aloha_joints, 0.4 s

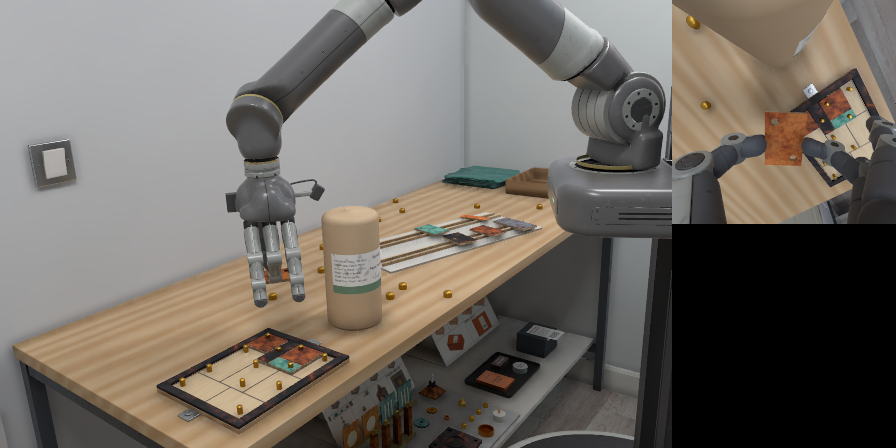R joints -27 44 -8 86 -9 59 -115, 640 220 119, 0 -1 -100, -42 91 -1, 42, tips 0 -33 158, 30 110 168, 0 32 161, -30 110 168. Torso joints 715. Base. Camera 268 1203 510, 24 -93 -28, -97 -23 -5
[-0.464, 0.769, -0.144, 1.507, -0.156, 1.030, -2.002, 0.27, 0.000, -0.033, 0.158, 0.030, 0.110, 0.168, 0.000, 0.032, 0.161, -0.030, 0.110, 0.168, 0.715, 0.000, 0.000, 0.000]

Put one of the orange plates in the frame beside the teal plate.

[-0.538, 0.909, -0.034, 1.327, -0.254, 1.066, -2.268, 0.18, 0.000, -0.030, 0.157, 0.030, 0.110, 0.168, 0.000, 0.027, 0.159, -0.030, 0.110, 0.168, 0.714, 0.000, 0.000, 0.000]
